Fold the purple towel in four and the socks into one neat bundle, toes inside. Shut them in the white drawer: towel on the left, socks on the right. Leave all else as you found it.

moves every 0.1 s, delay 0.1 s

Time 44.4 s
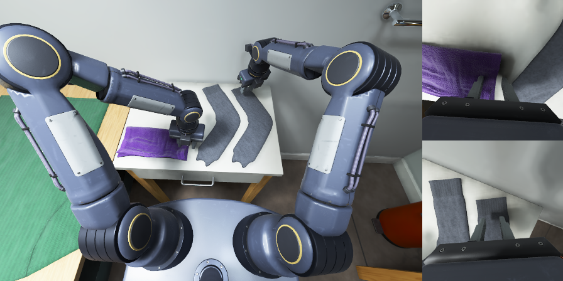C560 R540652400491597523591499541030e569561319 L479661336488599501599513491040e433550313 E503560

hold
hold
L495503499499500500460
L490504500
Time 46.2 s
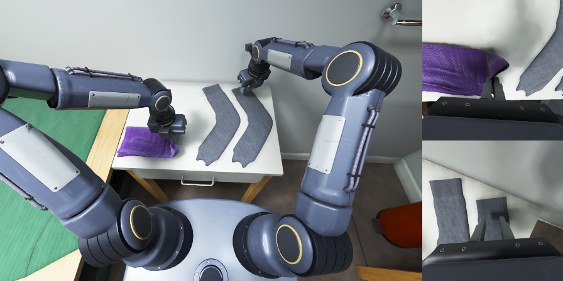C560 R540651400491597523591499541030e570560319 L467647337514599498599486491004e414543288 E503560

L464471503498500478500
L460478503498501479500e480504474
L456492504498501483500e478511487
L454506503499500488500e476517497
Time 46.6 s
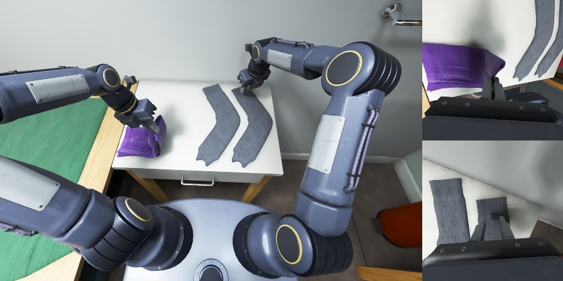C560 R540652400491597523591499541030e569561319 L451636339542591496590458492004e406544276 E503560

L457519503499500493500
L460527502499500495500
L464532502499500495500
L470532502500500495500
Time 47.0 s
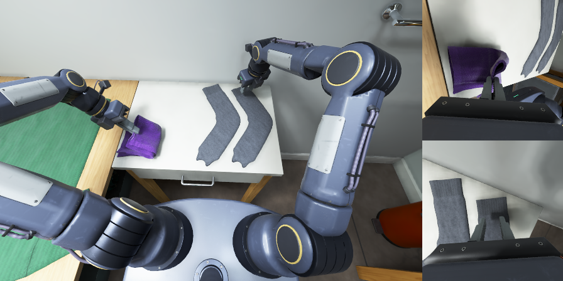C560 R540652400491597523591499541030e570560319 L434645340552586495585448493004e396553278 E503560

L478528501500500496500
L486521500500500497500
L493512499
hold
